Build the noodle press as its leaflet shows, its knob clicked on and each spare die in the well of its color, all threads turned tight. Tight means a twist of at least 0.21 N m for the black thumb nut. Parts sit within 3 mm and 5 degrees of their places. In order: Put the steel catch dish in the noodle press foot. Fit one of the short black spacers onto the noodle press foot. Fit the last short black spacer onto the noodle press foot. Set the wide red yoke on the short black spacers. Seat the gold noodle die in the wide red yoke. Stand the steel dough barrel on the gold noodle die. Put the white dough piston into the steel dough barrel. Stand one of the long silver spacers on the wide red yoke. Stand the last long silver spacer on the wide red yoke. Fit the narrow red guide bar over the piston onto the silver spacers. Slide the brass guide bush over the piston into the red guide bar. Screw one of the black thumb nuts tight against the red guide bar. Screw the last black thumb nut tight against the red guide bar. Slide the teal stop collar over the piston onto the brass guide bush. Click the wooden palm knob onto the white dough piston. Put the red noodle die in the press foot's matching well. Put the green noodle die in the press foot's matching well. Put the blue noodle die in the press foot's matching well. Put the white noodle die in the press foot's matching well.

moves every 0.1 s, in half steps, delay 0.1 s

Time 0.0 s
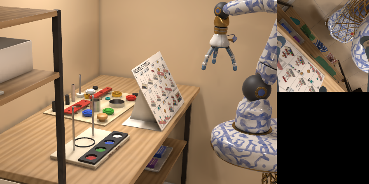C519 R595616704499600500502500400142t500418647i571541647m429541647e648541644

hold
R500496500
R500484500e500484500
R500468500e500466500
R500456500e500456500
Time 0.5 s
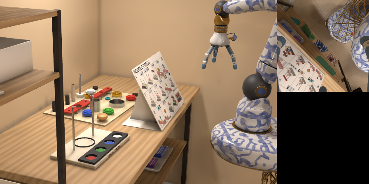C519 R595613704499600500502500400142t500418647i571541647m429541647e648540644

R500450500e500458500
R500450500e500458500
R500454500e500458500
R500460500e500458500
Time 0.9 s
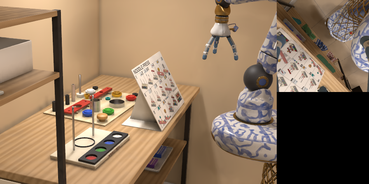C519 R595601704499600500502500400142t500418647i571541647m429541647e648528644

R500458500e500458500
R500460500e500458500
R500458500e500458500
R500462500e498458501
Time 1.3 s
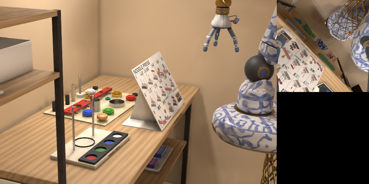C519 R595593704499600500502500400142t500418647i571541647m429541647e648521644

R500474500e498460501
hold
hold
hold
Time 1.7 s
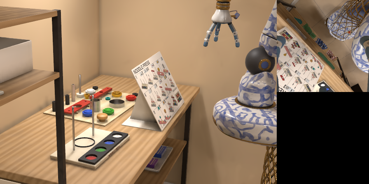C519 R595589704500600500502500400142t500418647i571541647m429541647e648514644

hold
hold
hold
B504498496
B512494489
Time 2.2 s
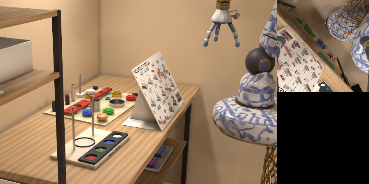C519 R595588704499600500502500400142t500418647i571541647m429541647e648514644

B520489481
B527485474
B534481468
B539478463
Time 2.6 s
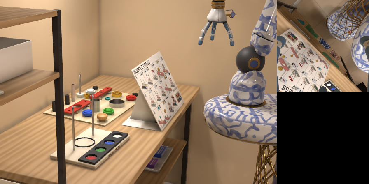C519 R590588712499600500495500400142t500418647i571541647m429541647e640514648

B543476459
B545475457
B546473455
B546473456
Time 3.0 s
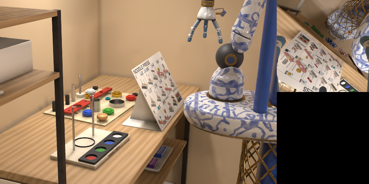C519 R581588728499600500482500402142t500418647i571541647m429541647e623514657

B543475458
B540478461
B535481466
B530484472
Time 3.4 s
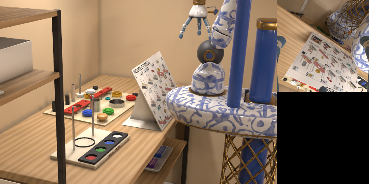C519 R574588745499600500470500405142t500418647i571541647m429541647e607514670

B522488479
B514492487
B506497495
hold
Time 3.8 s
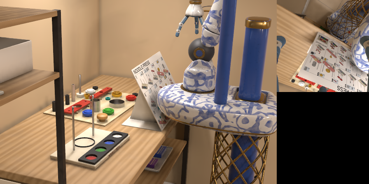C519 R571588753500600500465500406142t500418647i571541647m429541647e599514677

hold
hold
hold
R479504496500502500500t500505500i496498500m504498500
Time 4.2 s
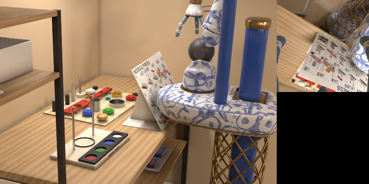C519 R572588753500600500465500406142t500418647i571541647m429541647e599514677

R457510492500506500500t500510500i491495500m509495500
R433516488500510500500t500512500i490494500m510494500
R412520484500514500500t500510500i491495500m509495500
R404518482500516500500t500507500i491495500m509495500
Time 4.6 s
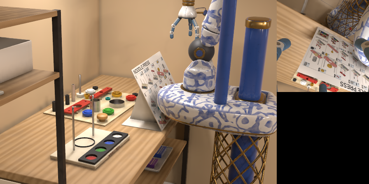C519 R560591751500600500460500409126t500429647i561535647m439535647e595513679

R396518480500518500500t500505500i491495500m509495500
R395516482500518503500t500505500i491495500m509495500
R394514483500518503500t500506500i497498500m503498500
R394512483499518501500t500507500i497498500m503498500
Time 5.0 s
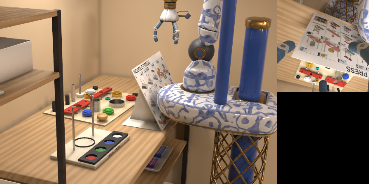C519 R535595747500600500446500416104t500437647i551530647m449530647e579510683

R392514485499518501500t500503500i500500499m500500499
R395516487501518501500t500504500i488493499m512493499
R395520487501518501500t500498500i499499500m501499500
R397526489500518503500t500503499i499500500m501500500
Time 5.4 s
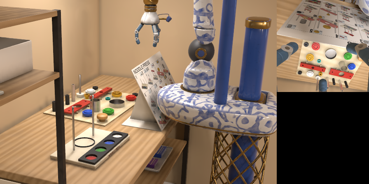C519 R514598744501600500436501423094t500442647i546527646m454527646e566509685

R397532489500516503500i503502500
R402542489500516503500t500503500
R408552489500516503500m499500500
R419566488501514501500
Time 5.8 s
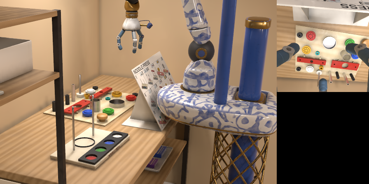C519 R492607742501600500427500432095t500444646i548528647m452528647e547513687

R432578490501512501500
R448588491500510503500
R462596491500506503500e435538507
R476602490500504503500e441538507
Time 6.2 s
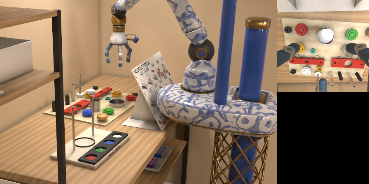C519 R479625739501600500421501438095t500444647i548528647m452528647e529520689

R486604492
R494606494501502501500
R499606496501502501500
R501600496
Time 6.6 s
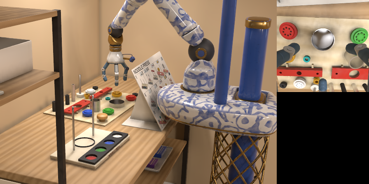C519 R476648737501600500420501440095t500444647i548528647m452528647e516530692

R503590497
R501568499
R501544499
R503522500e490512502
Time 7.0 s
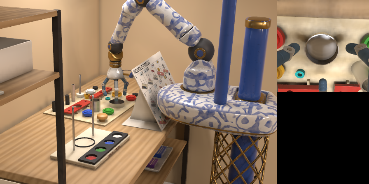C519 R476666737501600500420500440095t500444647i548528647m452528647e508539698

hold
hold
R500498500500502500500
hold
